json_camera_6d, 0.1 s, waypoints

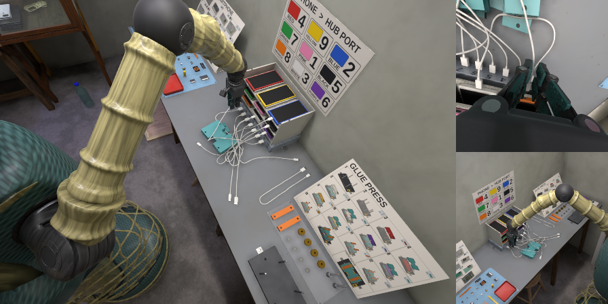R 29 -235 1099, -2 45 89, -44 -81 40, 11. Base. Camera 943, 10 -48 -87
{"arm": {"position": [0.029, -0.235, 1.099], "rotation": [-0.898, 0.387, -0.211, -0.440, -0.806, 0.395], "gripper": 0.011}, "base": [0.000, 0.000, 0.000]}

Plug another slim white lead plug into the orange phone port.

{"arm": {"position": [0.038, -0.238, 1.105], "rotation": [-0.894, 0.399, -0.205, -0.449, -0.805, 0.389], "gripper": 0.000}, "base": [0.000, 0.000, 0.000]}
